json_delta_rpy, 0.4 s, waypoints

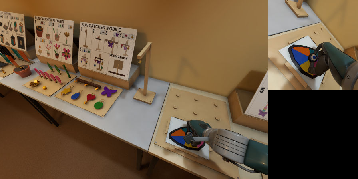R 436 -122 9, 1 1 -100, 94 33 1, 17, tips 17 24 106, 18 69 108, 7 45 63, -10 42 56, -22 42 51. Base. Camera 127 28 537, 66 29 -70, 40 -92 0

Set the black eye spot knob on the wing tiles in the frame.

{"arm": {"position": {"x": -2.1, "y": 1.1, "z": -1.4}, "rotation": {"roll": 0.2, "pitch": -0.3, "yaw": -53.1}, "grip": 0.03, "thumb": {"thumb_x": 1.0, "thumb_y": 8.3, "thumb_z": -3.1}, "index": {"index_x": 0.6, "index_y": -9.1, "index_z": -3.6}, "middle": {"middle_x": 0.0, "middle_y": 0.1, "middle_z": 0.0}, "ring": {"ring_x": -0.5, "ring_y": -0.5, "ring_z": 0.5}, "little": {"little_x": 0.6, "little_y": -0.9, "little_z": 0.6}}, "base": {"forward": -0.3, "left": -0.1, "turn_left": 0.0}}
